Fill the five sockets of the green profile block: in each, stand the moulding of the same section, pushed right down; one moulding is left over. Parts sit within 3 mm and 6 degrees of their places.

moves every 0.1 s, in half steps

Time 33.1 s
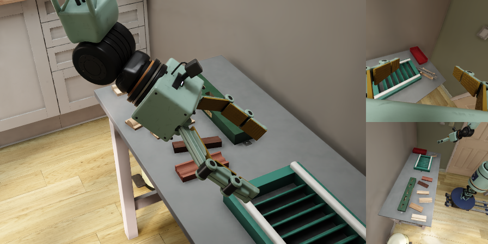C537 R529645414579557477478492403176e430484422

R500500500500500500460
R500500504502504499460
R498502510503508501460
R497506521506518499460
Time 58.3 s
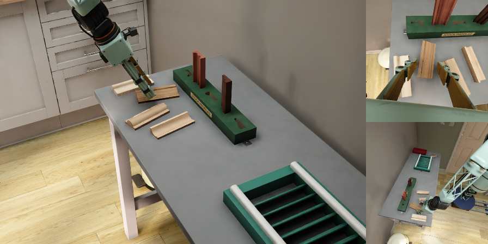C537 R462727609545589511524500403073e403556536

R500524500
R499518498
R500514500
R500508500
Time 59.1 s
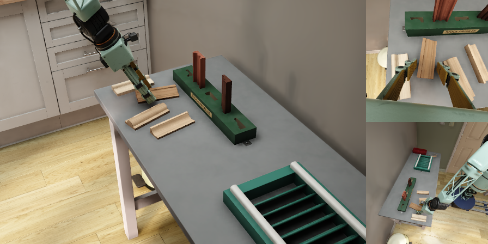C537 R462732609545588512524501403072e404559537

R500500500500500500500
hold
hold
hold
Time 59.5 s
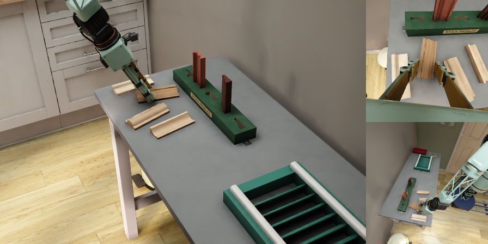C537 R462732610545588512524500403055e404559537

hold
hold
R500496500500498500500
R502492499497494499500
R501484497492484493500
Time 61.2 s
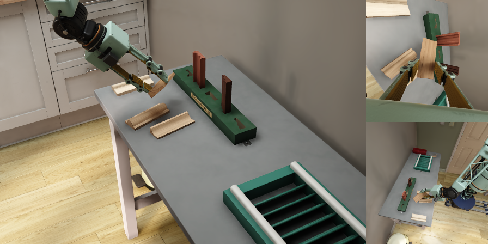C537 R473705580567572515572431506055e401535524

R545464421453456479500
R550468423455456478500
R554470425455456478500
R560474429456458480500
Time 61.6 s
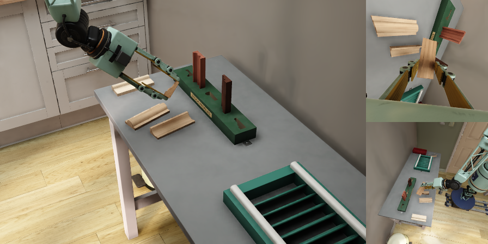C537 R483698564573567517551431552055e408529516

R564478436459460481500
R570482444460462480500
R574486451462462479500
R579492462462462479500
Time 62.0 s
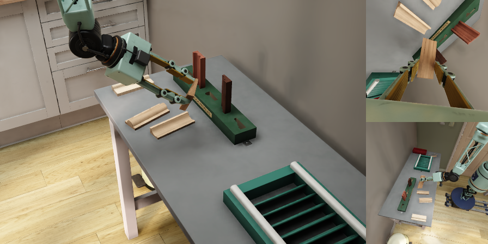C537 R497693551576562520522447582055e419527509

R584498471464462478500
R589504486466464477500
R590506497469462475500
R585510508469462475500
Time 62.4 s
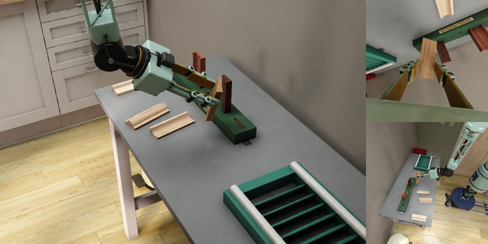C537 R514694548578557525494467594055e434531504

R577512515468460473500
R565512521474464475500
R551512521478468480500
R535508516486478485500
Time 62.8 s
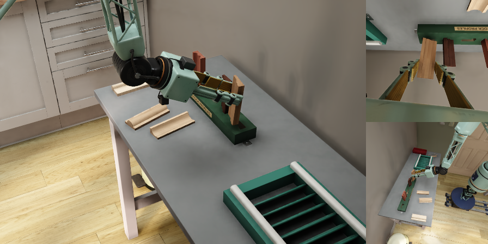C537 R529696550580550535465492593055e447540501

R521506510492486488500
R507504505497492495500
R502506504
R500504500500500500500
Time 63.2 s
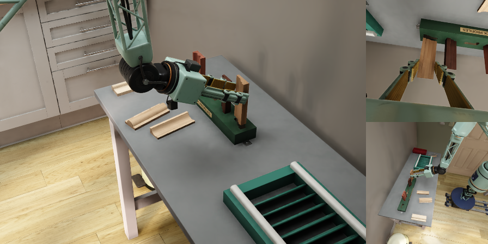C537 R533698552579547540455500589055e450543501

R500502500
hold
hold
R500502500
R500506500
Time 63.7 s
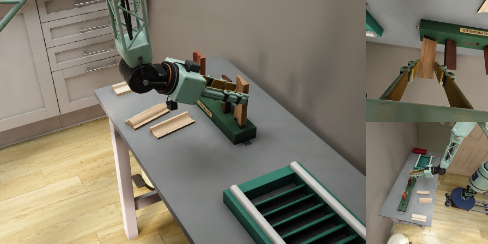C537 R533698552579547539456500590055e450543501

R500510500499500498500
R500512500
R500512500
R500510500
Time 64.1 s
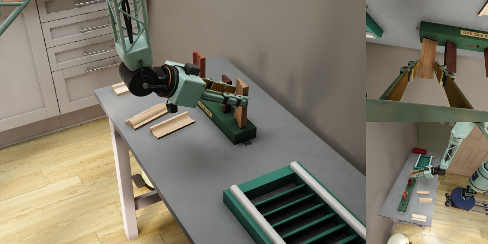C537 R533701552580546539456501590055e451546502

R500510500
R500510500
R500512500
R500514500
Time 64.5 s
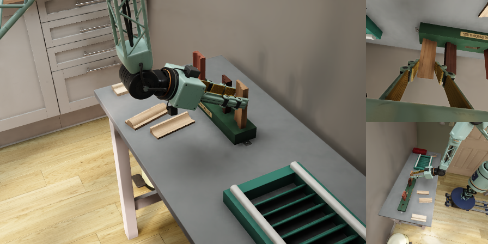C537 R533702553580546539456501590055e452548503

R500516500
R500516500
R500518500
R500518500
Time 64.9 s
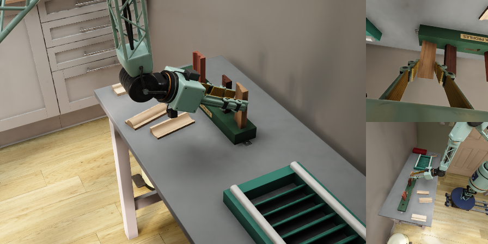C537 R533704553580546539456501590055e452550504

R500516500
R500516500
R500516500
R500518500
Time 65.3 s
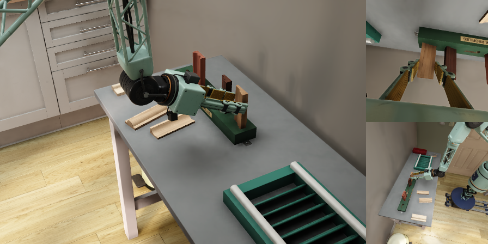C537 R533707553580546539456501590055e453552505

R499518498
R499518498
R499516498
R500514500
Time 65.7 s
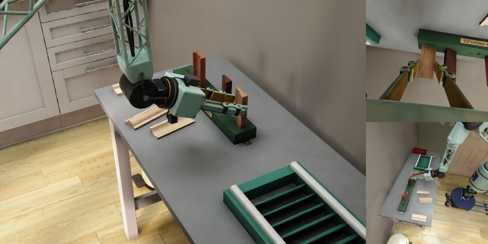C537 R533709553580545539456501590055e454554506

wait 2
R500508500
R500504500499502503512
hold
R500502500499500503500
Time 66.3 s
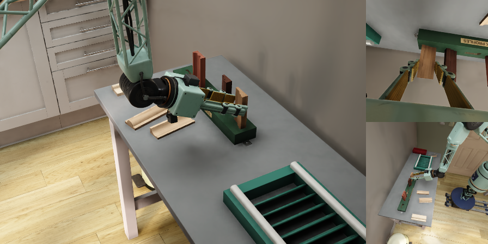C537 R533709553580545538456501590055e453554506

hold
hold
hold
R499500498
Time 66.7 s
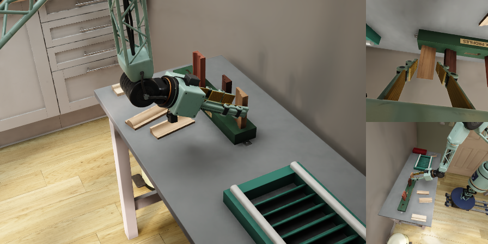C537 R533709553580546539456501590068e453553506

R488496495
R474492489500500500494
R450486481499500503500
R428486478496498506500
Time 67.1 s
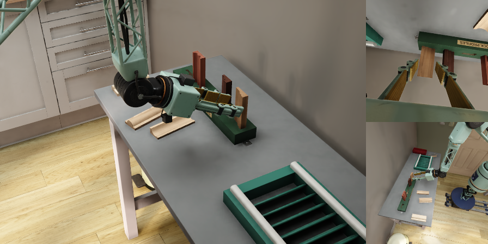C537 R528708550579547539456501590062e451551506

R404486484491496513500
R388492492488496520500
R378506508484494526500
R380522525481492530500
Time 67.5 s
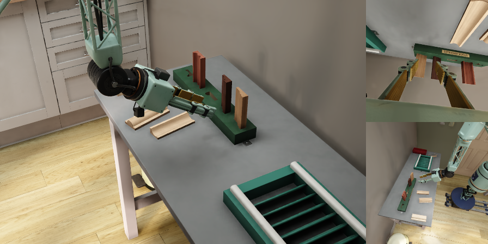C537 R508706548573557538453501588061e438539507

R391536538481492532500
R405544542481492532500
R423550539482490534500
R442548532482490534500
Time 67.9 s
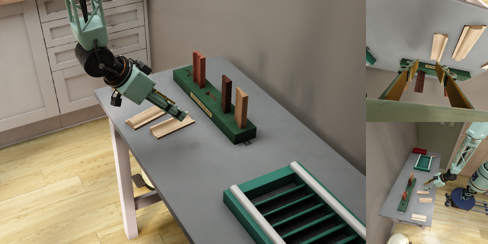C537 R485715556556576532447502585061e427534511

R462542522483492533500
R471532515486492530500
R482522509491492522500
R489512505496494513500
